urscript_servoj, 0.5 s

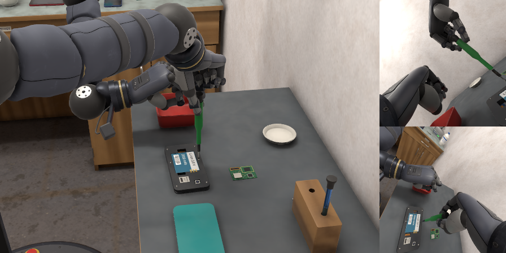R joints 51 46 -78 104 69 -41 -27, 470 -90 1018, 15 1 -99, 20 98 4, 3, tips 15 34 124, 16 59 125, 6 45 63, -10 43 56, -22 42 50. L joints 18 9 -86 73 -75 -95 104, 455 31 963, 82 31 -49, -51 -1 -86, 0, tips 21 -44 80, 18 -48 125, 6 -43 74, -10 -40 67, -22 -39 60. Torso joints 921. Base. Camera 509 -868 1489, -6 83 -56, 100 7 -1
servoj([0.8850, 0.7962, -1.3642, 1.8232, 1.2045, -0.7235, -0.4790]) # right
rq_move(248) # right
set_thumb([0.015, 0.034, 0.124]) # right
set_index([0.016, 0.059, 0.125]) # right
set_middle([0.006, 0.045, 0.063]) # right
set_ring([-0.010, 0.043, 0.056]) # right
set_little([-0.022, 0.042, 0.050]) # right
servoj([0.3175, 0.1498, -1.5072, 1.2744, -1.3126, -1.6649, 1.8162]) # left
rq_move(255) # left
set_thumb([0.021, -0.044, 0.080]) # left
set_index([0.018, -0.048, 0.125]) # left
set_middle([0.006, -0.043, 0.074]) # left
set_ring([-0.010, -0.040, 0.067]) # left
set_little([-0.022, -0.039, 0.060]) # left
set_torso([0.921])
set_base([0.000, 0.000, 0.0000])

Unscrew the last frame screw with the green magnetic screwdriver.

servoj([0.9750, 0.6665, -1.3611, 1.5316, 1.7720, -1.0586, -1.4328]) # right
rq_move(255) # right
set_thumb([0.017, 0.052, 0.117]) # right
set_index([0.019, 0.041, 0.118]) # right
set_ring([-0.011, 0.042, 0.056]) # right
servoj([0.3185, 0.1495, -1.5065, 1.2739, -1.3112, -1.6633, 1.8160]) # left
set_index([0.017, -0.048, 0.124]) # left
set_middle([0.006, -0.043, 0.075]) # left
set_base([0.000, 0.000, -0.0002])
